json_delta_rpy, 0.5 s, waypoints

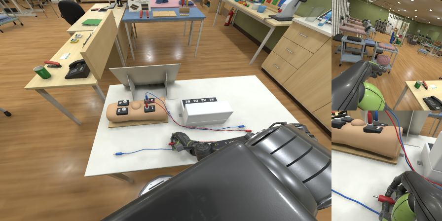R 286 -172 13, 20 47 -86, 92 -38 1, 2, tips 18 34 106, 19 56 109, 7 45 63, -10 43 56, -22 42 51. L 421 409 588, 82 -18 -54, -31 -94 -16, 96, tips 15 12 123, 21 -106 124, 4 -106 125, -13 -107 122, -28 -104 102. Base. Head -27 53. Camera 86 -33 649, 54 -27 -80, -45 -89 0

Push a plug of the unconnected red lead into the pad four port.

{"right": {"position": {"x": 31.2, "y": 35.9, "z": 56.7}, "rotation": {"roll": -9.2, "pitch": -1.4, "yaw": 9.6}, "grip": 0.00, "thumb": {"thumb_x": 0.9, "thumb_y": 7.9, "thumb_z": -4.0}, "index": {"index_x": 1.7, "index_y": -8.8, "index_z": -4.4}, "middle": {"middle_x": 0.0, "middle_y": 0.1, "middle_z": 0.0}, "ring": {"ring_x": -0.1, "ring_y": 0.3, "ring_z": -0.3}, "little": {"little_x": 0.4, "little_y": -0.1, "little_z": -0.6}}, "left": {"position": {"x": -0.4, "y": -0.3, "z": 0.2}}, "base": {"forward": -0.1, "left": 0.0, "turn_left": 0.0}}
